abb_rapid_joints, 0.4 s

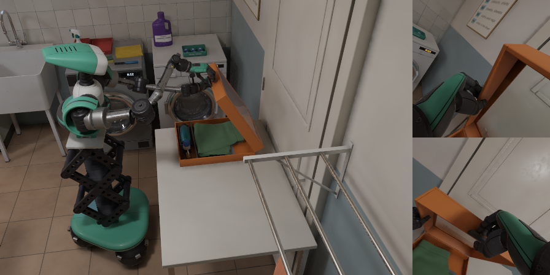R joints 102 12 -72 75 37 -76 58, 664 31 435, 45 1 -89, 89 4 45, 21, tips 15 29 124, 21 65 125, 4 65 126, -13 65 122, -28 68 109. L joints 58 25 -50 78 -27 -61 155, 756 206 302, 96 -23 -15, -25 -96 -11, 2, tips 15 -40 124, 21 -57 125, 4 -56 125, -12 -52 121, -28 -54 109. Torso joints 284. Base. Camera 479 -1726 1418, 7 78 -62, 99 -10 -1
T_ROB_R: MoveAbsJ [101.7,12.2,-72.3,75.0,36.9,-75.9,58.4], vmax, fine, tool0;
T_ROB_R: g_MoveTo 20.7;
T_ROB_R: Set_thumb [15.0,29.0,124.2];
T_ROB_R: Set_index [20.9,64.6,125.2];
T_ROB_R: Set_middle [4.0,64.7,125.5];
T_ROB_R: Set_ring [-12.5,65.3,122.0];
T_ROB_R: Set_little [-27.9,67.6,109.5];
T_ROB_L: MoveAbsJ [58.3,25.5,-49.8,77.6,-27.4,-61.3,154.8], vmax, fine, tool0;
T_ROB_L: g_MoveTo 1.6;
T_ROB_L: Set_thumb [14.8,-39.9,124.0];
T_ROB_L: Set_index [20.5,-57.4,124.7];
T_ROB_L: Set_middle [3.8,-55.6,124.8];
T_ROB_L: Set_ring [-12.5,-52.0,121.0];
T_ROB_L: Set_little [-27.6,-54.2,109.0];
Set_torso [283.9];
Set_base [0.0,0.0,0.0];

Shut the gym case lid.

T_ROB_R: MoveAbsJ [101.7,12.3,-72.3,75.1,36.9,-75.9,58.5], vmax, fine, tool0;
T_ROB_R: g_MoveTo 10.7;
T_ROB_R: Set_thumb [15.0,33.5,124.2];
T_ROB_R: Set_index [20.9,59.8,125.2];
T_ROB_R: Set_middle [4.0,58.7,125.6];
T_ROB_R: Set_ring [-12.5,58.6,122.0];
T_ROB_R: Set_little [-27.9,60.9,109.5];
T_ROB_L: MoveAbsJ [58.3,25.5,-49.8,77.7,-27.1,-61.2,154.5], vmax, fine, tool0;
T_ROB_L: g_MoveTo 0.5;
T_ROB_L: Set_thumb [18.3,-59.2,115.9];
T_ROB_L: Set_index [20.5,-49.4,121.7];
T_ROB_L: Set_middle [4.8,-49.6,122.7];
T_ROB_L: Set_ring [-12.2,-49.0,119.8];
T_ROB_L: Set_little [-27.6,-54.3,109.0];
Set_base [-0.2,0.0,0.0];
